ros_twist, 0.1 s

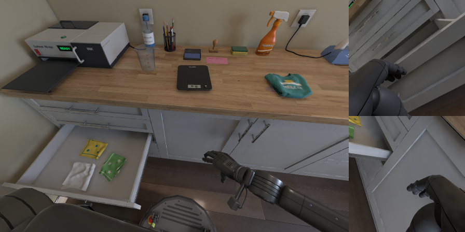R 325 -94 723, 11 14 -98, 63 76 18, 96, tips 15 -12 123, 21 104 125, 4 106 125, -13 107 122, -28 104 103. L 16 447 535, 49 10 -87, -85 -16 -50, 96, tips 15 13 123, 21 -105 124, 3 -106 126, -13 -107 122, -28 -104 102. Base. Head 14 46. Camera 109 19 1324, 61 17 -77, 24 -97 -2

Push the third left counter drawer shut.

right_twist: {linear: {x: 0.000, y: 0.000, z: 0.000}, angular: {x: 0.00, y: 0.00, z: 0.00}}
right_gripper: {position: 0.096}
right_thumb: {thumb_x: 0.000, thumb_y: 0.000, thumb_z: 0.000}
right_index: {index_x: 0.000, index_y: 0.000, index_z: 0.000}
right_middle: {middle_x: 0.000, middle_y: 0.000, middle_z: 0.000}
right_ring: {ring_x: 0.000, ring_y: 0.000, ring_z: 0.000}
right_little: {little_x: 0.000, little_y: 0.000, little_z: 0.000}
left_twist: {linear: {x: 0.029, y: 0.004, z: -0.002}, angular: {x: 0.00, y: 0.00, z: 0.00}}
left_gripper: {position: 0.096}
left_thumb: {thumb_x: 0.000, thumb_y: 0.000, thumb_z: 0.000}
left_index: {index_x: 0.000, index_y: 0.000, index_z: 0.000}
left_middle: {middle_x: 0.000, middle_y: 0.000, middle_z: 0.000}
left_ring: {ring_x: 0.000, ring_y: 0.000, ring_z: 0.000}
left_little: {little_x: 0.000, little_y: 0.000, little_z: 0.000}
cmd_vel: {linear: {x: 0.000, y: 0.000}, angular: {z: 0.00}}
head: {pan: 0.00, tilt: 0.00}
